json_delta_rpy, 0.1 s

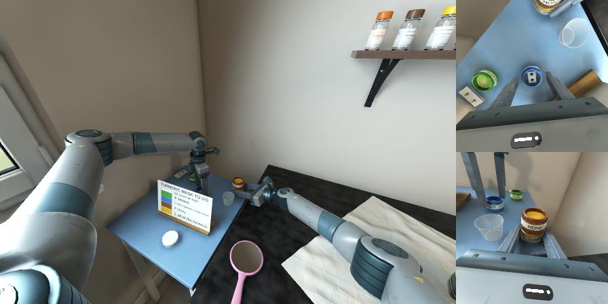R 735 313 18, 20 92 -34, 98 -21 0, 57. L 620 456 42, 0 0 -100, -54 -84 0, 76. Base. Camera 135 46 617, 76 41 -51, 48 -88 0

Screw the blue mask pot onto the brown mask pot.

{"right": {"grip": 0.36}, "left": {"position": {"x": 0.3, "y": -0.7, "z": -1.6}}}
